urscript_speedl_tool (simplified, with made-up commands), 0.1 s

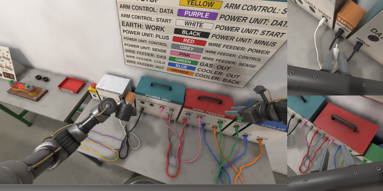R 412 505 309, -28 82 51, 88 0 47, 34. L -101 686 410, -6 86 50, 99 1 11, 15. Base. Head 0 51. Camera 820, 0 78 62, 100 0 0

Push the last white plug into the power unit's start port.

right: speedl(in_tool([0.000, 0.000, 0.000, 0.00, 0.00, 0.00]), a=5)
right: rq_move(175)
left: speedl(in_tool([0.010, 0.230, -0.018, -0.40, -0.01, 0.57]), a=5)
left: rq_move(254)
set_base([0.000, 0.000, 0.00])
set_head([0.00, 0.00])
